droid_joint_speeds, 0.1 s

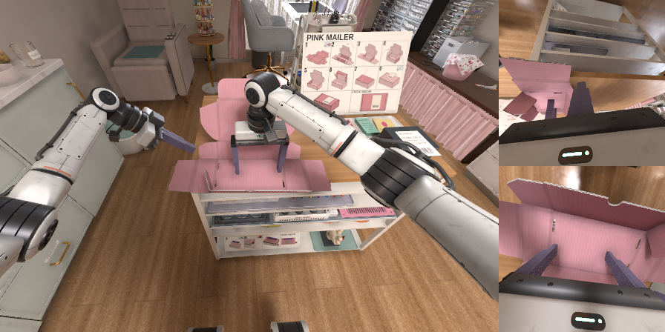R joints 67 6 -60 62 56 -101 46, 557 -54 715, 1 0 -100, -1 100 0, 120. L joints 56 23 -29 52 74 -83 -64, 645 166 731, 19 -62 -76, 95 30 -1, 0. Torso joints 215. Base. Head -3 48. Camera 148 -4 1183, 67 -4 -74, -5 -100 0

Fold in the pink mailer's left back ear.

[0.01, -0.02, -0.01, 0.00, -0.01, -0.01, 0.01, 0.06, -0.12, 0.03, 0.05, 0.31, 0.05, -0.08, 0.10, 1.00, -0.001, 0.000, 0.000, 0.00, 0.00, 0.00]
